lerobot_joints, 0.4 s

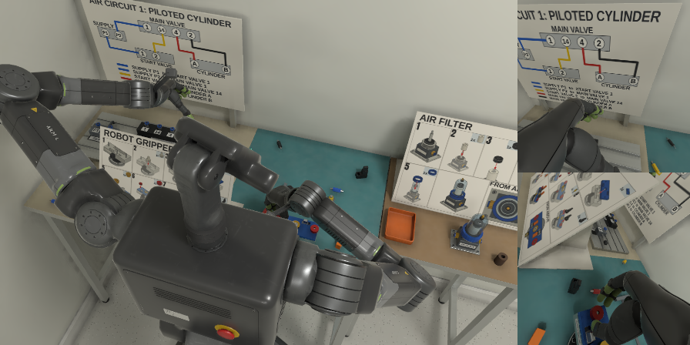R joints 33 35 -58 125 35 -73 22, 342 -38 94, 0 -1 -100, 66 75 -1, 29, tips 15 25 124, 23 69 125, 6 69 125, -10 41 66, -21 39 60. L joints -41 124 21 111 49 -24 125, 531 302 271, 29 -51 -81, -87 -50 0, 96, tips 15 12 123, 21 -106 124, 4 -106 125, -13 -107 122, -28 -104 102. Torso joints 379. Base. Camera -355 -198 1159, 61 19 -77, 30 -95 0
{"right_j1.pos": 33.3, "right_j2.pos": 34.8, "right_j3.pos": -58.3, "right_j4.pos": 125.0, "right_j5.pos": 35.1, "right_j6.pos": -73.4, "right_j7.pos": 21.5, "right_grip.pos": 30, "right_thumb_x.pos": 14.8, "right_thumb_y.pos": 24.8, "right_thumb_z.pos": 124.4, "right_index_x.pos": 23.4, "right_index_y.pos": 68.7, "right_index_z.pos": 125.5, "right_middle_x.pos": 6.4, "right_middle_y.pos": 68.5, "right_middle_z.pos": 125.2, "right_ring_x.pos": -10.0, "right_ring_y.pos": 40.7, "right_ring_z.pos": 65.8, "right_little_x.pos": -21.3, "right_little_y.pos": 38.9, "right_little_z.pos": 59.7, "left_j1.pos": -41.1, "left_j2.pos": 123.9, "left_j3.pos": 21.3, "left_j4.pos": 110.8, "left_j5.pos": 48.6, "left_j6.pos": -23.5, "left_j7.pos": 124.5, "left_grip.pos": 100, "left_thumb_x.pos": 15.0, "left_thumb_y.pos": 12.0, "left_thumb_z.pos": 123.1, "left_index_x.pos": 21.1, "left_index_y.pos": -105.7, "left_index_z.pos": 124.2, "left_middle_x.pos": 4.0, "left_middle_y.pos": -106.2, "left_middle_z.pos": 125.3, "left_ring_x.pos": -12.5, "left_ring_y.pos": -106.9, "left_ring_z.pos": 121.5, "left_little_x.pos": -28.1, "left_little_y.pos": -104.4, "left_little_z.pos": 102.2, "t1.pos": 379.4, "forward.pos": 0.0, "left.pos": 0.0, "turn_left.pos": 0.0}

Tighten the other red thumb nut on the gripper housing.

{"right_j1.pos": 47.4, "right_j2.pos": 35.1, "right_j3.pos": -64.0, "right_j4.pos": 107.6, "right_j5.pos": 80.8, "right_j6.pos": -69.6, "right_j7.pos": -41.3, "right_grip.pos": 30, "right_thumb_x.pos": 14.8, "right_thumb_y.pos": 24.9, "right_thumb_z.pos": 124.4, "right_index_x.pos": 23.4, "right_index_y.pos": 68.7, "right_index_z.pos": 125.5, "right_middle_x.pos": 6.4, "right_middle_y.pos": 68.6, "right_middle_z.pos": 125.2, "right_ring_x.pos": -10.0, "right_ring_y.pos": 40.8, "right_ring_z.pos": 65.3, "right_little_x.pos": -21.0, "right_little_y.pos": 39.0, "right_little_z.pos": 59.7, "left_j1.pos": -41.2, "left_j2.pos": 123.9, "left_j3.pos": 21.3, "left_j4.pos": 110.8, "left_j5.pos": 48.5, "left_j6.pos": -23.5, "left_j7.pos": 124.5, "left_grip.pos": 100, "left_thumb_x.pos": 15.0, "left_thumb_y.pos": 11.9, "left_thumb_z.pos": 123.1, "left_index_x.pos": 21.1, "left_index_y.pos": -105.6, "left_index_z.pos": 124.2, "left_middle_x.pos": 4.0, "left_middle_y.pos": -106.2, "left_middle_z.pos": 125.3, "left_ring_x.pos": -12.6, "left_ring_y.pos": -106.9, "left_ring_z.pos": 121.5, "left_little_x.pos": -28.2, "left_little_y.pos": -104.3, "left_little_z.pos": 102.2, "t1.pos": 379.6, "forward.pos": -0.1, "left.pos": 0.0, "turn_left.pos": 0.0}
